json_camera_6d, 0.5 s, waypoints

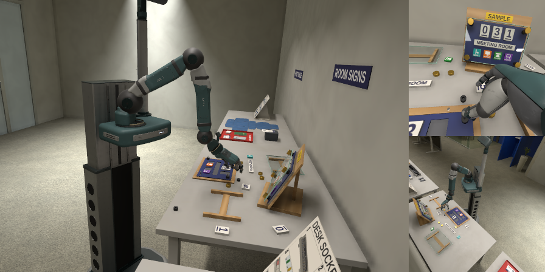R 151 165 1355, 24 70 67, 80 25 -54, 42, tips 15 8 125, 15 85 125, 6 43 74. Base. Camera 606, 5 -96 -28
{"arm": {"position": [0.151, 0.165, 1.355], "rotation": [0.549, -0.670, 0.500, 0.801, 0.250, -0.544], "gripper": 0.042, "thumb": [0.015, 0.008, 0.125], "index": [0.015, 0.085, 0.125], "middle": [0.006, 0.043, 0.074]}, "base": [0.000, 0.000, 0.000]}

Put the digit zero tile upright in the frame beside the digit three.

{"arm": {"position": [0.201, 0.190, 1.156], "rotation": [0.699, -0.688, 0.194, 0.496, 0.272, -0.825], "gripper": 0.042, "thumb": [0.014, 0.008, 0.125], "index": [0.015, 0.086, 0.125], "middle": [0.006, 0.044, 0.074]}, "base": [0.000, 0.000, 0.000]}
